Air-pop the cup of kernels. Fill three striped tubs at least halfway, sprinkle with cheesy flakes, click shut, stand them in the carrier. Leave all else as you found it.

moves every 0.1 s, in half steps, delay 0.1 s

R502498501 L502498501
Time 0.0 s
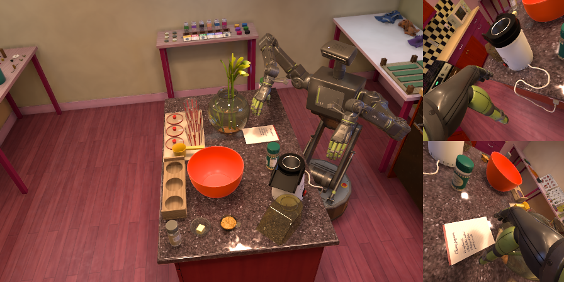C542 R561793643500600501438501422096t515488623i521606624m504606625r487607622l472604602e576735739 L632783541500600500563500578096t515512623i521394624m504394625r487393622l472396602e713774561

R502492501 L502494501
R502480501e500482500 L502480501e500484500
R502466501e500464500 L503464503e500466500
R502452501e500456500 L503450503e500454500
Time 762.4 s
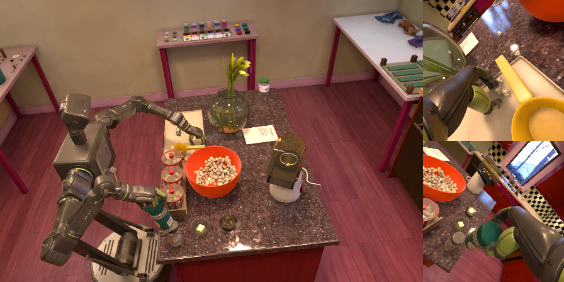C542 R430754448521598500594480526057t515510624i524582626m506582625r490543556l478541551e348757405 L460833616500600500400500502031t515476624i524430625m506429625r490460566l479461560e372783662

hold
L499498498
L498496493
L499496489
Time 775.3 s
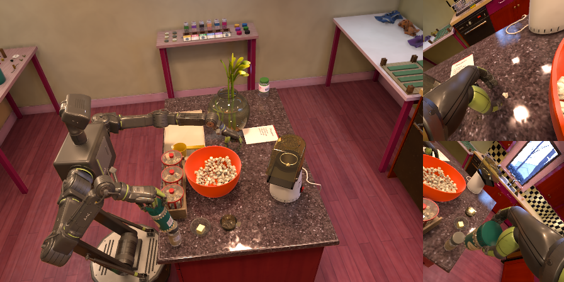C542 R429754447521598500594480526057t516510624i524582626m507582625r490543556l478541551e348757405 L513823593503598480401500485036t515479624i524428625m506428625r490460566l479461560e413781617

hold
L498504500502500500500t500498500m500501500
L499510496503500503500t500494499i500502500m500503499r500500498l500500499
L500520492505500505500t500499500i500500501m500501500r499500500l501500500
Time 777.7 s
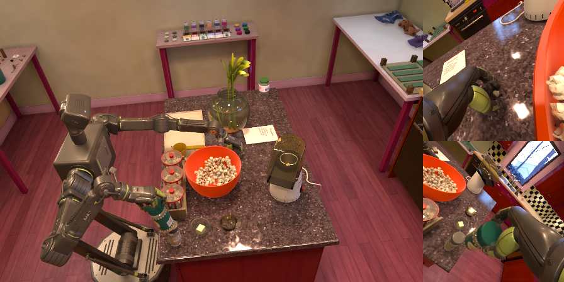C542 R429754447521598500594480526057t516510624i524582626m507582625r490543556l478541551e348757405 L514833589500599484401497485029t515476624i524430625m506432625r490460566l478461560e415782608

Lm500499500
hold
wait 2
Lt500492500i500508500m500508500
Lt500489500i500512500m500512500
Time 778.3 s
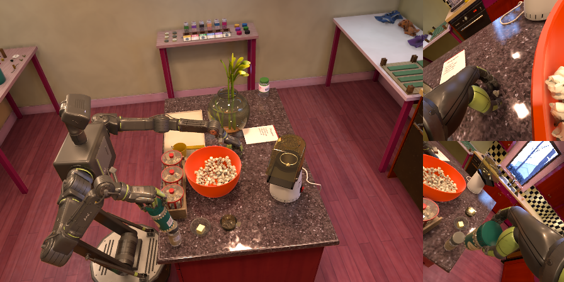C542 R429754447521598500594480526057t516510624i524582626m507582625r490543556l478541551e348757405 L514833589499599485401497485030t515476624i524431625m506431625r490460566l478461560e415782608

Lt500489500i500512500
Lt500497499i500502499m500501499l501500499
Lt501493498i499503499m500503499r500499498l501500498
Lt501489497i499505498m500505498r500500497l501500497
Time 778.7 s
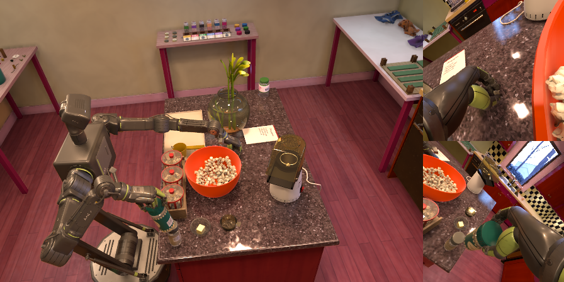C542 R429754448521598500594480526057t516510624i524582626m507582625r490543556l478541551e348757405 L514833589499599484401497485009t515465624i524441625m506441625r490460566l479461559e415782608

Lt500499501i500502501m500503501r500500501l500500501
Lt499504501i500499500m500499500r500500501
Lt499500500i500501500m500501500r500500501l500500501
Lt500501500i501500500m500500501l500500501
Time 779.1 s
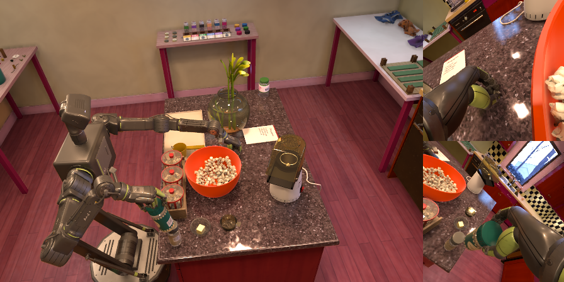C542 R429754447521598500594480526057t516510624i524582626m507582625r490543556l478541551e348757405 L514833589499599484401497485005t515463624i523443625m506443625r490460566l479461560e415782608

Lt500496499i500502500m500502500l500500499
Lt501493498i499503499m500503499r500500497l500500497
Lt500501501i500500501m500499500r500500499l501500500
Li500499501r500500501l500500501
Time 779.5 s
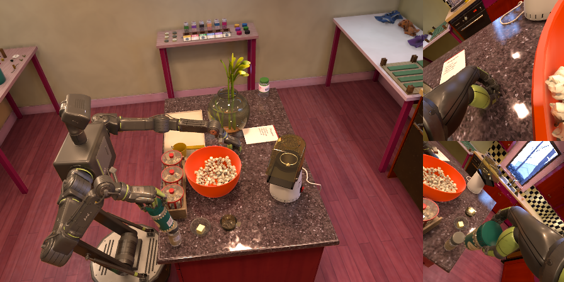C542 R429754447521598500594480526057t516510624i524582626m507582625r490543556l478541551e348757405 L514833589499599484401497485000t516458623i523446625m506446624r490460564l478461558e415782608

Lt499506502i501498501l500500502
Lt500503501
Lt500501500
Lt500499500
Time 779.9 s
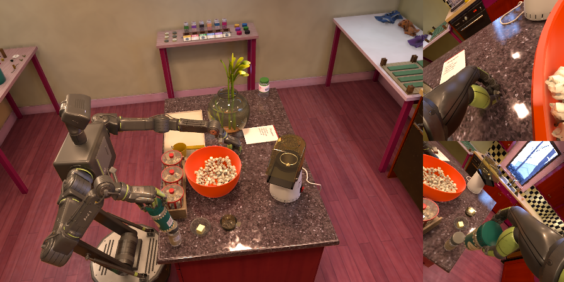C542 R429754447521598500594480526057t516510624i524582626m507582625r490543556l478541551e348757405 L514833589499599484401497485006t515464625i524443626m506443625r490460566l478461560e415782608

hold
hold
hold
hold
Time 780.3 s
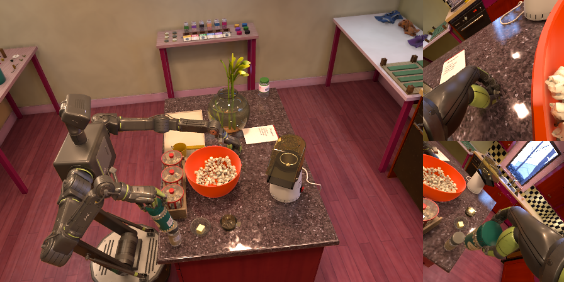C542 R429754447521598500594480526057t516510624i524582626m507582625r490543556l478541551e348757405 L514833589499599484401497485005t515463625i524443626m506443625r490460566l478461560e415782608

hold
hold
hold
hold
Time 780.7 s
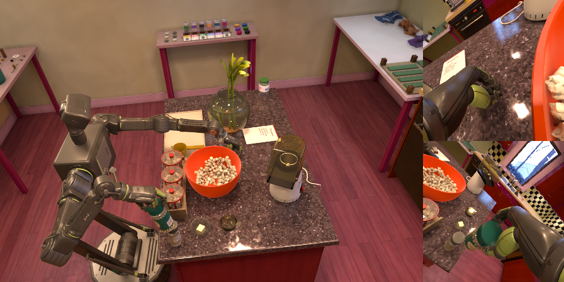C542 R429754447521598500594480526057t516510624i524582626m507582625r490543556l478541551e348757405 L514833589499599484401497485005t515463625i524443626m506443625r490460566l478461560e415782608

hold
hold
hold
hold
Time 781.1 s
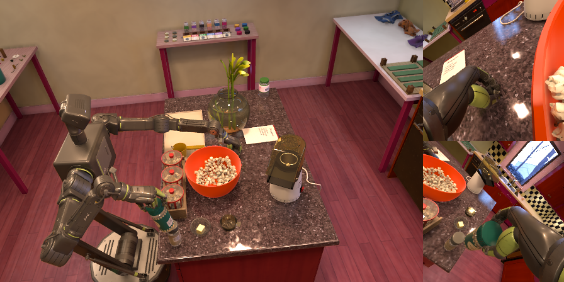C542 R429754447521598500594480526057t516510624i524582626m507582625r490543556l478541551e348757405 L514833589499599484401497485005t515463625i524443626m506443625r490460566l478461560e415782608

hold
hold
hold
hold
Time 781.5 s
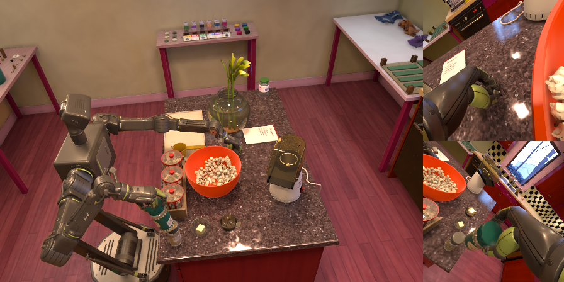C542 R429754447521598500594480526057t516510624i524582626m507582625r490543556l478541551e348757405 L514833589499599484401497485005t515463625i524443626m506443625r490460566l478461560e415782608

hold
hold
hold
hold
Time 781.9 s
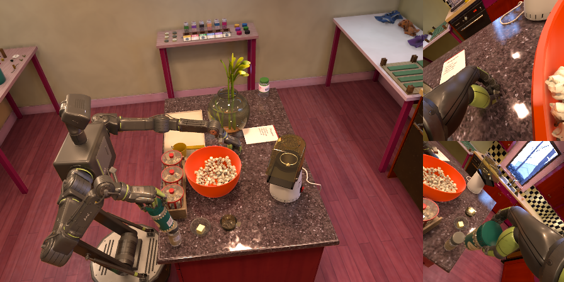C542 R429754447521598500594480526057t516510624i524582626m507582625r490543556l478541551e348757405 L514833589499599484401497485005t515463625i524443626m506443625r490460566l478461560e415782608

hold
hold
hold
hold
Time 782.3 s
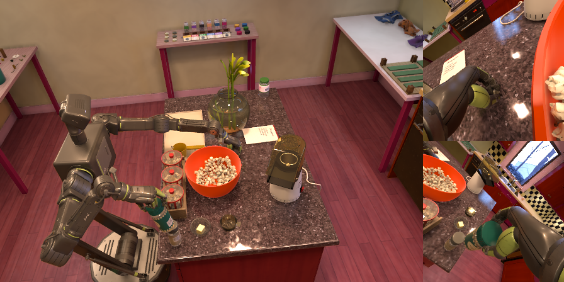C542 R429754447521598500594480526057t516510624i524582626m507582625r490543556l478541551e348757405 L514833589499599484401497485005t515463625i524443626m506443625r490460566l478461560e415782608

hold
hold
hold
L497494503
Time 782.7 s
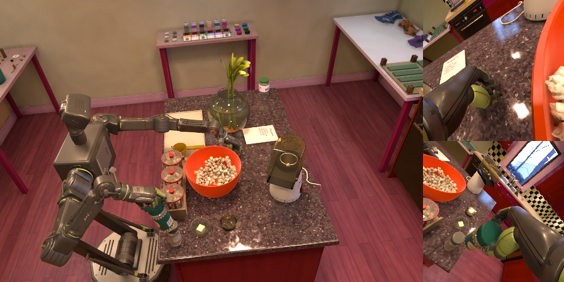C542 R429754447521598500594480526057t516510624i524582626m507582625r490543556l478541551e348757405 L514833589499599484401497485005t515463625i524443626m506443625r490460566l478461560e415782608

L497488503
L495480503
L495474505
L490468506498502500500
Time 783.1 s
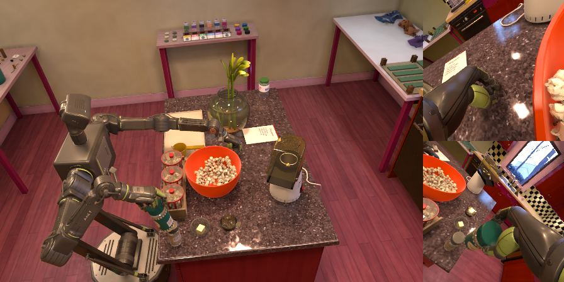C542 R429754447521598500594480526057t516510624i524582626m507582625r490543556l478541551e348757405 L514830590499599484401497485005t515463625i524443626m506443625r490460566l478461560e415782609

L488460507499504498500
L484456506500506498500
L481454503501508496500
L483464502499508498500
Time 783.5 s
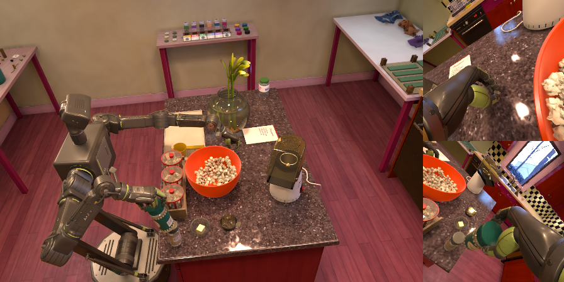C542 R429754448521598500594480526057t516510624i524582626m507582625r490543556l478541551e348757405 L512822590500599485401498488005t515463625i524443626m506443625r490460566l478461560e413780615

L489478503499506498500
L496486501
L496494501500500500500
hold
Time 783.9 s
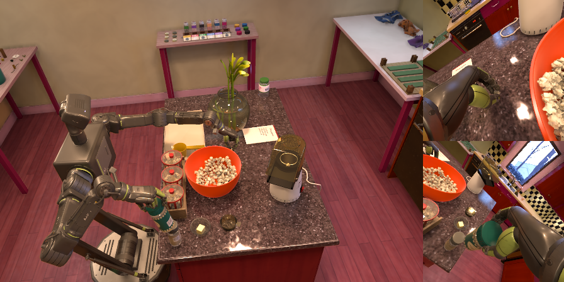C542 R429754448521598500594480526057t516510624i524582626m507582625r490543556l478541551e348757405 L510818590501599484400500492005t515463625i524443626m506443625r490460566l478461560e412780619

hold
hold
hold
L499500504
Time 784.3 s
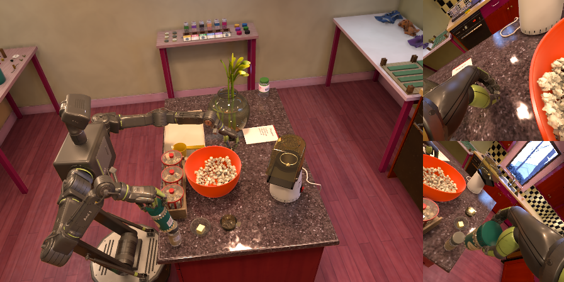C542 R429754447521598500594480526057t516510624i524582626m507582625r490543556l478541551e348757405 L510818590501599484400500492005t515463625i524443626m506443625r490460566l478461560e412780619

hold
hold
hold
hold
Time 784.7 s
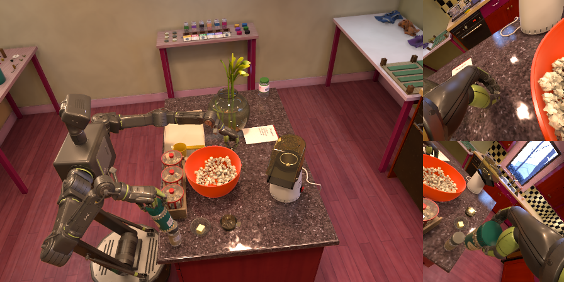C542 R429754447521598500594480526057t516510624i524582626m507582625r490543556l478541551e348757405 L510818591501599484400500492005t515463625i524443626m506443625r490460566l478461560e412780619

hold
hold
hold
hold
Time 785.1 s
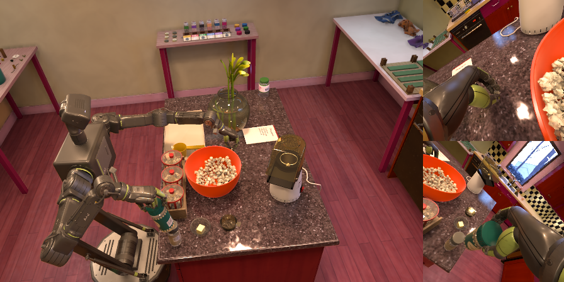C542 R429754447521598500594480526057t516510624i524582626m507582625r490543556l478541551e348757405 L510818591501599484400500492005t515463625i524443626m506443625r490460566l478461560e412780619

L496496501
L494486500
L490470498
L485446492
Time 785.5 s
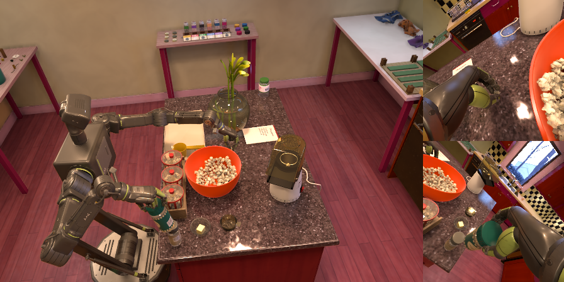C542 R430754447521598500594480526057t516510624i524582626m507582625r490543556l478541551e348757405 L510817590501599484400500492005t515463625i524443626m506443625r490460566l478461560e412780619

L481426487
L479416486
L477414486e505460503
L476416482500502500500e503458503
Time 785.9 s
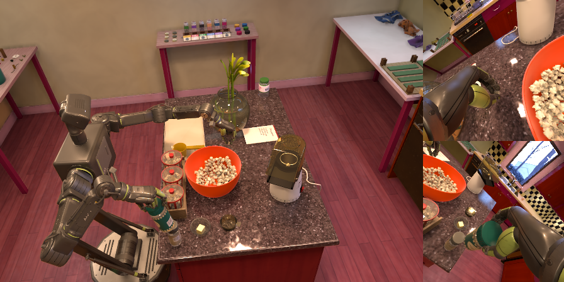C542 R429754447521598500594480526057t516510624i524582626m507582625r490543556l478541551e348757405 L506801587501599484400500492005t515463625i524443626m506443625r490460566l478461560e412775622

L477424478500504500500
L474442463498512500500
L472462446498520500500
L470482431498526500500
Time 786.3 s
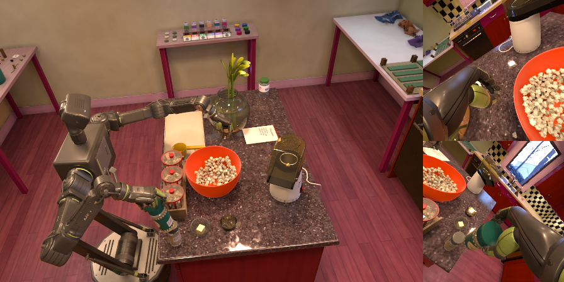C542 R429754448521598500594480526057t516510624i524582626m507582625r490543556l478541551e348757405 L501787580501599484400500498005t515463625i524443626m506443625r490460566l478461560e413768622

L468492422498530501500
L469498418498530501500
L469500418498530500500
L471506427498528500500
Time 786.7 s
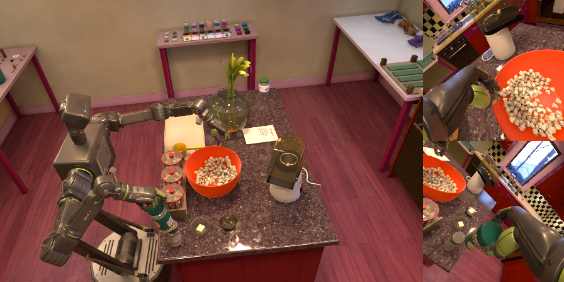C542 R429754447521598500594480526057t516510624i524582626m507582625r490543556l478541551e348757405 L494786563497599483402500519005t515463625i524443626m506443625r490460566l478461560e414769618

L476514440498524500500
L483530463500516500500e503512488
L490548483500508500500
L495556497
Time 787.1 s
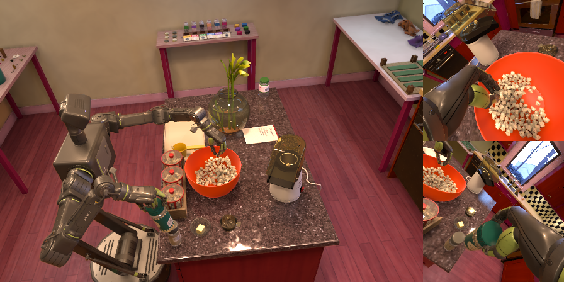C542 R429754447521598500594480526057t516510624i524582626m507582625r490543556l478541551e348757405 L490791551494599484406500534005t515463625i524443626m506443625r490460566l478461560e415771613

L498558501
L497544503
L497528503
L497512503
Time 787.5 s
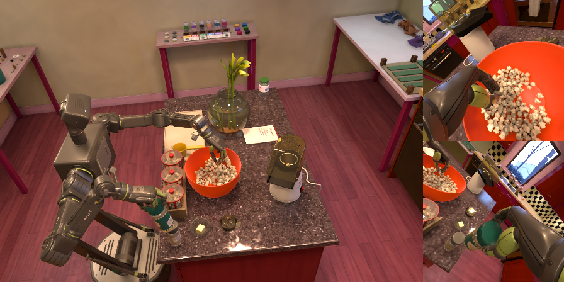C542 R430754448521598500594480526057t516510624i524582626m507582625r490543556l478541551e348757405 L490802551494598484406500535005t515463625i524443626m506443625r490460566l478461560e414778615

hold
hold
hold
hold
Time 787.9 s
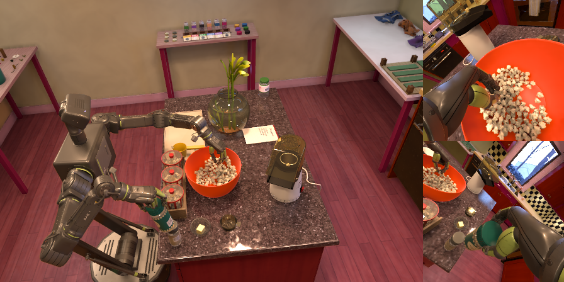C542 R429754447521598500594480526057t516510624i524582626m507582625r490543556l478541551e348757405 L490803551494598484406500535005t515463625i524443626m506443625r490460566l478461560e414779615

L500496502
hold
hold
hold
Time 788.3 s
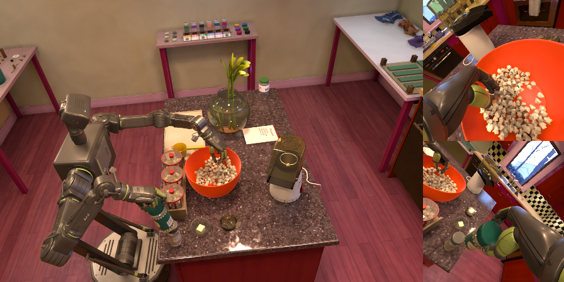C542 R429754447521598500594480526057t516510624i524582626m507582625r490543556l478541551e348757405 L490803551494598484406500535005t515463625i524443626m506443625r490460566l478461560e414779615

hold
hold
hold
hold
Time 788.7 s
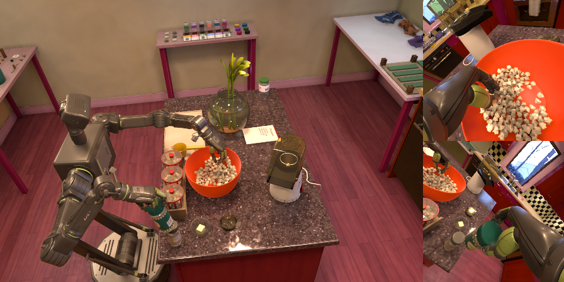C542 R429754447521598500594480526057t516510624i524582626m507582625r490543556l478541551e348757405 L490803551494598484406500535005t515463625i524443626m506443625r490460566l478461560e414779615

Lt500504500i500496500m500496500
Lt500516500i500484500m500484500
Lt500522500i500478500m500478500
hold
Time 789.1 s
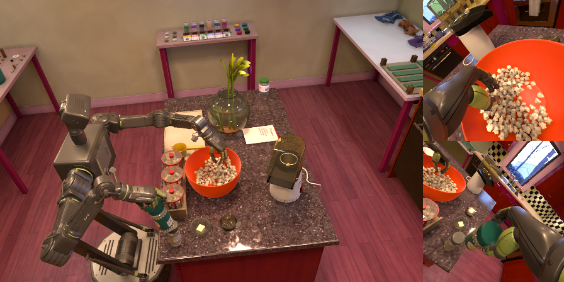C542 R429754447521598500594480526057t516510624i524582626m507582625r490543556l478541551e348757405 L490803551494598484406500535023t515472625i524434626m507434625r490460566l478461560e414779615

hold
hold
hold
Rm499484497
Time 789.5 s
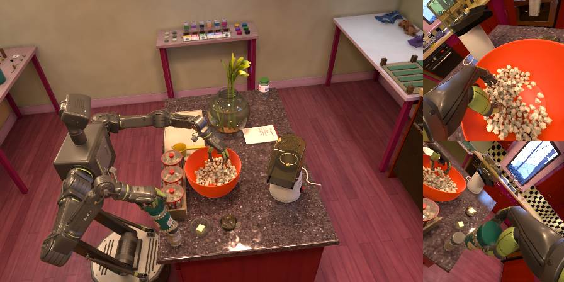C542 R429754447521598500594480526057t516510624i524582626m507582625r490543556l478541551e348757405 L490803551494598484406500535050t515485625i524421626m507420625r490460566l478461560e414779615

hold
hold
hold
R499484504500500502500 L498482501t500510500i500490500m500490500
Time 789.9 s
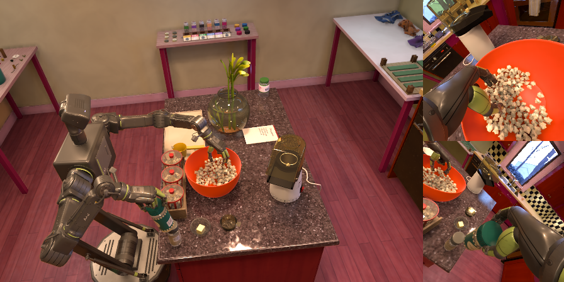C542 R429754447521598500594480526057t516510624i524582626m506582626r490543556l478541551e348757405 L490803551494598484406500535050t515486625i524421626m507420625r490460566l478461560e414779615

R502468507499500504500 L497464503t500518500i500483500m500483500
R505446512500500506500 L497440505
R509434515500500508500t502532493i499485498 L492426508498502501500
R507442514500500508500 L476426521493504502500
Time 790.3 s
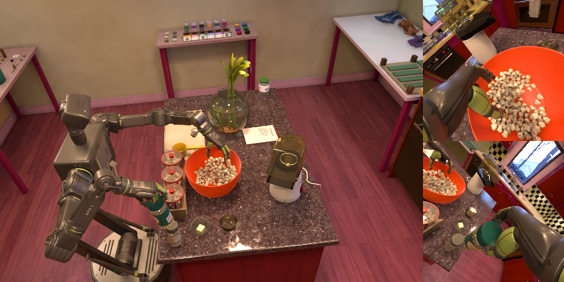C542 R431746449517598500595483526057t516510624i524582626m506582626r490543556l478541551e352752406 L490794551494598484406500535082t515502625i524405626m507405625r490460566l478461560e414775614

R504458509 L459440539489506503500
R499476506500500502500 L441456555483508502500
L428468567479512503500e463520583
L422474571478512505500
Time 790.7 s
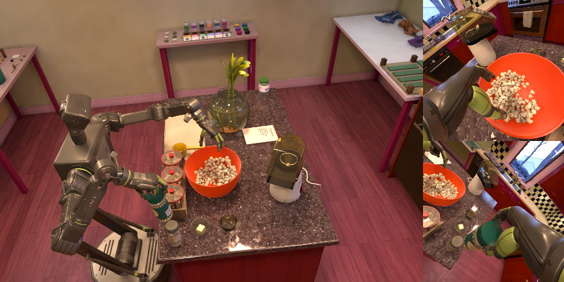C542 R432739450514599500596487526057t516511624i524582626m506582626r490543556l478541551e359746409 L480783560491596474408502539085t515504625i524404626m507404625r490460566l478461560e412773623

L424474572478512505500
L425474570478512505500
L425476570478512507500
L423476569478512507500
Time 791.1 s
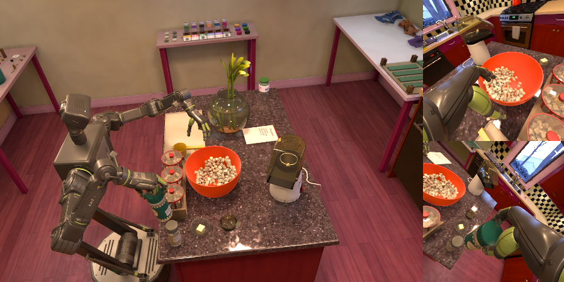C542 R431739450514599500596486526057t516511624i524582626m506582626r490543556l478541551e359746409 L464777574486591460412506547085t515504625i524404626m507404625r490460566l478461560e401778641

L423476569478514505500
L422478571478514505500
Rt501531494i498484498 L422478571478512505500
L423476569478512505500
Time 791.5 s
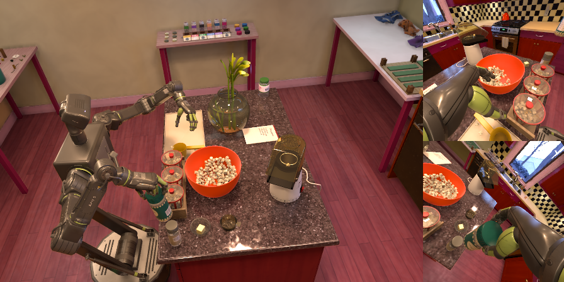C542 R432739450514599500596487526057t516511624i524582626m506582626r490543556l478541551e359746409 L447772589478583448416511553085t515504625i524404626m507404625r490460566l478461560e387782654

L425476568478512507500e427498544
L428478567478512507500e426492539
L433478562480512505500
L449484547485510502500
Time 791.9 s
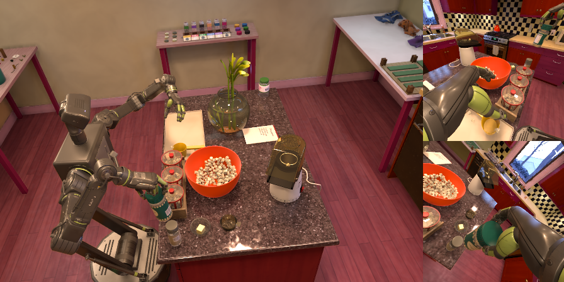C542 R431739450514599500596486526057t515511624i524582626m506582626r490543556l478541551e359746409 L431767603471573438420517558085t515504625i524404626m507404625r490460566l478461560e370782664

L466490529489506501500
L484494513
L495498505
R498498500 L498498500
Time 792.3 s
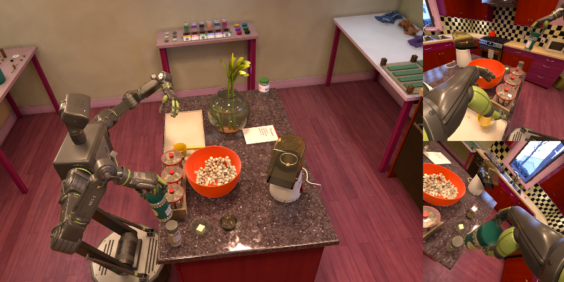C542 R432739450514599500596487526057t515511624i524582626m506582626r490543556l478541551e359746409 L425765608468568434422520559085t515504625i524404626m507404625r490460566l478461560e362781667

hold
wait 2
R496496499 L496498499
R497498497 L496500499
R497498497
